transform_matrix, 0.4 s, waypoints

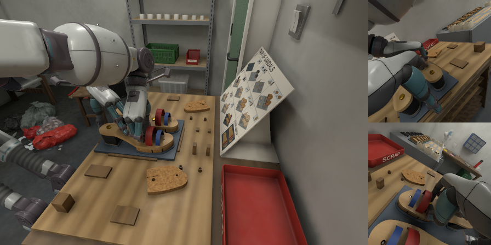R 725 20 59, 7 -6 -100, 2 -100 6, 1, tips 24 41 135, 27 70 138, 8 55 78. L 602 44 64, 16 -21 -96, -92 31 -22, 119, tips 22 14 152, 30 -134 152, 6 -135 153. Base. Camera 949 -414 463, -15 79 -59, 98 19 0
right matrix: 0.997 0.021 0.073 0.725 0.025 -0.998 -0.056 0.020 0.072 0.057 -0.996 0.059; gripper: 0.001; thumb: 0.024 0.041 0.135; index: 0.027 0.070 0.138; middle: 0.008 0.055 0.078
left matrix: -0.345 -0.924 0.162 0.602 -0.928 0.310 -0.208 0.044 0.142 -0.222 -0.965 0.064; gripper: 0.119; thumb: 0.022 0.014 0.152; index: 0.030 -0.134 0.152; middle: 0.006 -0.135 0.153
base: 0.000 0.000 0.000

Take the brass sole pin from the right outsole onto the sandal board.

right matrix: 0.997 0.020 0.074 0.726 0.024 -0.998 -0.055 0.020 0.073 0.057 -0.996 0.074; gripper: 0.000; thumb: 0.028 0.071 0.116; index: 0.033 0.042 0.116; middle: 0.008 0.056 0.078
left matrix: -0.337 -0.937 0.090 0.598 -0.930 0.317 -0.185 0.044 0.145 -0.146 -0.979 0.056; gripper: 0.111; index: 0.029 -0.118 0.157; middle: 0.005 -0.118 0.157
